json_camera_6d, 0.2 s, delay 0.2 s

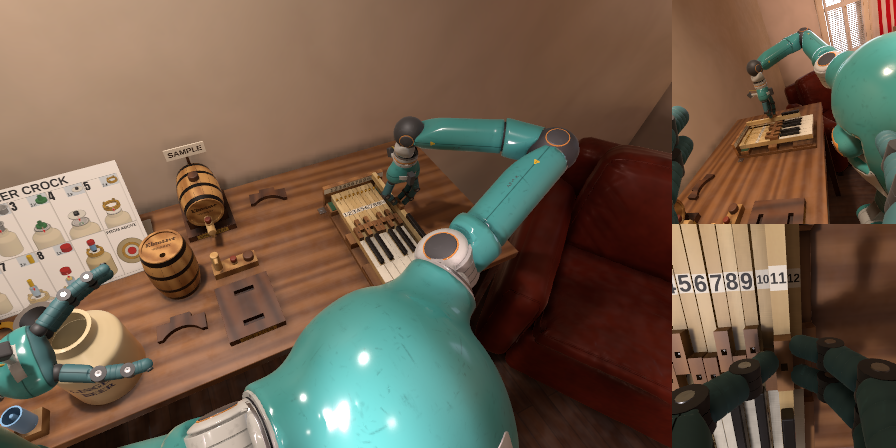R 175 -69 1088, 2 61 79, 91 -33 23, 7, tips 0 -12 145, 12 12 146, -12 12 146. L -304 134 548, 82 -39 43, 52 82 -25, 126, tips 0 75 145, 12 -74 147, -12 -74 147. Base. Camera 893, 0 -66 -75
{"right": {"position": [0.175, -0.069, 1.088], "rotation": [-0.403, -0.718, 0.568, 0.915, -0.331, 0.231], "gripper": 0.007, "thumb": [0.000, -0.012, 0.145], "index": [0.012, 0.012, 0.146], "middle": [-0.012, 0.012, 0.146]}, "left": {"position": [-0.304, 0.134, 0.548], "rotation": [0.254, -0.426, -0.869, 0.521, 0.817, -0.248], "gripper": 0.126, "thumb": [0.000, 0.075, 0.145], "index": [0.012, -0.074, 0.147], "middle": [-0.012, -0.074, 0.147]}, "base": [0.000, 0.000, 0.000]}

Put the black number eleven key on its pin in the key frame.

{"right": {"position": [0.175, -0.059, 1.096], "rotation": [-0.403, -0.742, 0.536, 0.915, -0.333, 0.227], "gripper": 0.000, "thumb": [0.000, -0.001, 0.140], "index": [0.012, 0.002, 0.143], "middle": [-0.012, 0.005, 0.143]}, "left": {"position": [-0.304, 0.134, 0.548], "rotation": [0.253, -0.426, -0.869, 0.521, 0.817, -0.248], "gripper": 0.126, "thumb": [0.000, 0.075, 0.145], "index": [0.012, -0.074, 0.147], "middle": [-0.012, -0.074, 0.147]}, "base": [0.000, 0.000, 0.000]}
